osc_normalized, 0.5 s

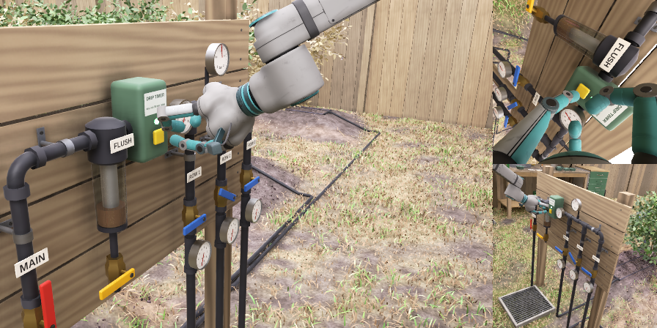R 303 -732 985, -5 -86 -51, -3 -51 86, 19, tips 0 0 179, 25 15 132, -25 14 132. Camera 1044 -213 1242, -85 -42 -32, -45 89 3

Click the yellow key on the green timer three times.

[-0.002, 0.472, 0.153, 0.000, 0.000, 0.000, 0.79, 0.000, 0.000, 0.000, 0.000, 0.000, 0.000, 0.000, 0.000, 0.000]
